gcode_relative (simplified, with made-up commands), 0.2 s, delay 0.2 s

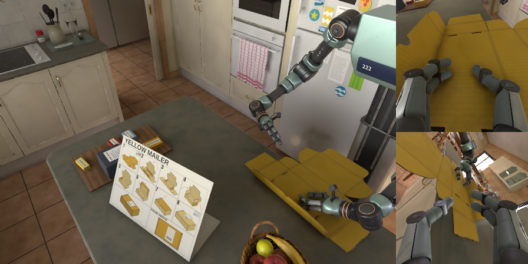R 377 -237 68, 31 95 -10, 55 -9 83, 30, tips 0 -24 145, 12 23 146, -12 23 146. L 498 39 20, 9 -90 -43, -98 -1 -18, 36, tips 0 27 145, 12 -26 147, -12 -26 147. Base. Camera 1219 407 942, -41 -66 -63, -83 56 -4

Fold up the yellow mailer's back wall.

T1 G91 G1 X-9.0 Y-1.2 Z-17.7 A1.6 B-7.7 C-0.6 S29.7
T2 G91 G1 X0.0 Y0.0 Z0.0 A0.0 B0.0 C0.0 S41.8
T2 M100 (thumb) 0.0 1.1 0.7
